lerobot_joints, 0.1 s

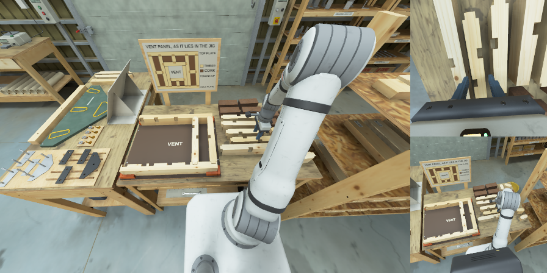R joints 22 26 118 1 36 -111, 484 -168 107, 0 1 -100, 100 -3 0, 45. Torso joints 543. Base. Head -2 52. Camera -1 147 718, 62 -2 -79, -4 -100 0
{"j1.pos": 21.8, "j2.pos": 25.8, "j3.pos": 118.2, "j4.pos": 0.7, "j5.pos": 36.2, "j6.pos": -110.7, "grip.pos": 41, "t1.pos": 543.4, "forward.pos": 0.0, "left.pos": 0.0, "turn_left.pos": 0.0, "pan.pos": -2.1, "tilt.pos": 52.0}

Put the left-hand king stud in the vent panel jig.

{"j1.pos": 22.2, "j2.pos": 27.1, "j3.pos": 118.4, "j4.pos": -0.1, "j5.pos": 34.4, "j6.pos": -112.6, "grip.pos": 41, "t1.pos": 543.5, "forward.pos": -0.1, "left.pos": 0.0, "turn_left.pos": 0.0, "pan.pos": -2.1, "tilt.pos": 51.8}
